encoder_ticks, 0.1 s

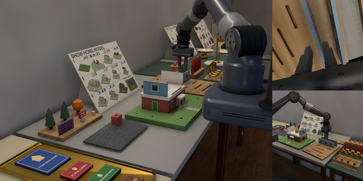R joints 51 68 49 0 63 45, 446 -479 106, 0 0 -100, 99 -11 0, 23. Torso joints 591. Base. Camera -77 1117 509, 44 -85 -30, -89 -45 -1
2630,2823,2603,2050,2763,2563,23,591,0,0,2048

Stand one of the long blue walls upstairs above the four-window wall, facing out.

2630,2829,2603,2049,2754,2561,23,591,0,0,2048
